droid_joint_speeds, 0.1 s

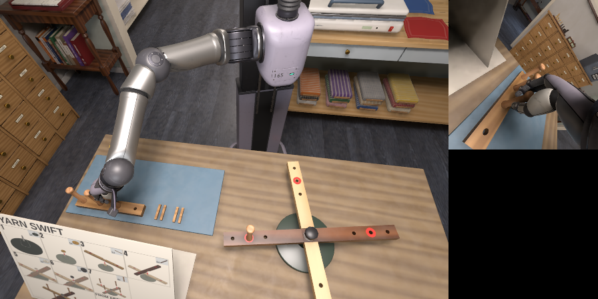R joints 122 63 24 62 -98 -72 104, 445 -600 83, 0 0 -100, -27 -96 0, 10, tips 13 28 105, 20 51 105, 5 51 105, -9 34 55. Torso joints 775. Base. Camera 771 -258 756, -56 3 -83, 11 99 -5

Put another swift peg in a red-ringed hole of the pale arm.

[0.00, 0.00, 0.00, 0.00, 0.00, 0.00, 0.00, 1.00, -0.004, -0.018, -0.003, -0.005, -0.015, 0.001, 0.000, 0.022, -0.001, 0.000, 0.000, 0.000, 0.000, 0.000, 0.000, 0.00]
